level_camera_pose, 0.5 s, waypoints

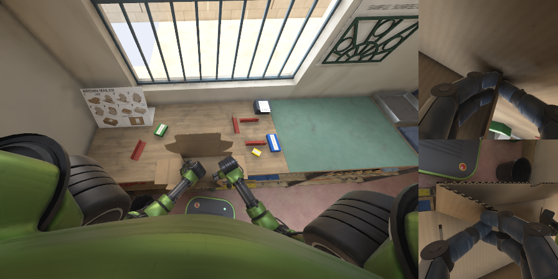R 40 863 188, -49 87 -11, -85 -50 -18, 0, tips 0 -4 144, 12 0 143, -12 -3 142. L -146 926 303, -11 79 60, -83 27 -50, 0, tips 0 19 142, 12 5 142, -12 3 144. Base. Camera 949, 0 88 47, 100 0 0
R510716297451587489415450482000t500500500i500500500m500500500 L464731326489579560417527450000t500500500i500500500m500500500 B500500500

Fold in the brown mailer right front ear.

R524709311447583482419444480000t500498500i500506502m500507503 L463735326490579560417527450000t500490498i500506498m500510495
